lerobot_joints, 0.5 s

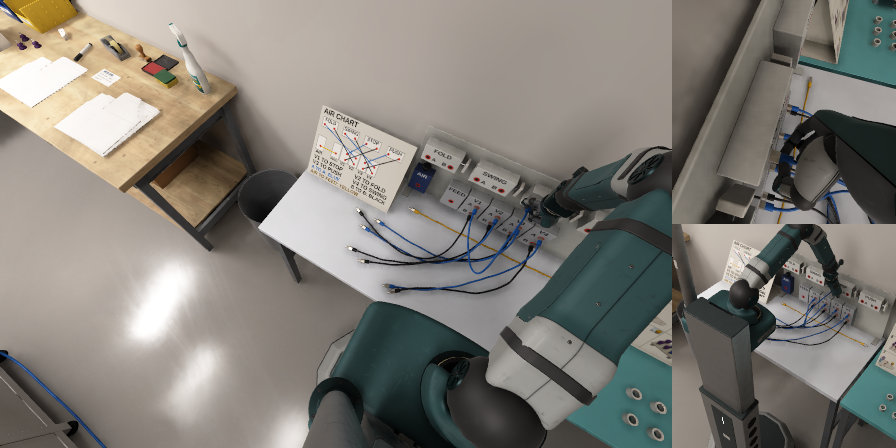R joints 10 53 94 16 106, 664 -79 1076, 49 50 -72, -17 -75 -64, 1, tips 13 35 106, 19 58 108, 7 45 62. Torso joints 915. Base. Camera -6 204 1846, 38 22 -90, 50 -86 0
{"j1.pos": 10.1, "j2.pos": 53.2, "j3.pos": 94.0, "j4.pos": 16.0, "j5.pos": 106.2, "grip.pos": 1, "thumb_x.pos": 13.4, "thumb_y.pos": 35.2, "thumb_z.pos": 105.8, "index_x.pos": 19.2, "index_y.pos": 57.5, "index_z.pos": 108.3, "middle_x.pos": 6.7, "middle_y.pos": 44.8, "middle_z.pos": 62.4, "t1.pos": 915.3, "forward.pos": 0.0, "left.pos": 0.0, "turn_left.pos": 0.0}

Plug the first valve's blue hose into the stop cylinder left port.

{"j1.pos": 10.2, "j2.pos": 53.1, "j3.pos": 94.3, "j4.pos": 16.1, "j5.pos": 106.1, "grip.pos": 15, "thumb_x.pos": 14.6, "thumb_y.pos": 26.1, "thumb_z.pos": 106.5, "index_x.pos": 17.4, "index_y.pos": 68.2, "index_z.pos": 107.5, "middle_x.pos": 6.7, "middle_y.pos": 43.9, "middle_z.pos": 67.9, "t1.pos": 915.3, "forward.pos": -0.1, "left.pos": 0.0, "turn_left.pos": 0.0}
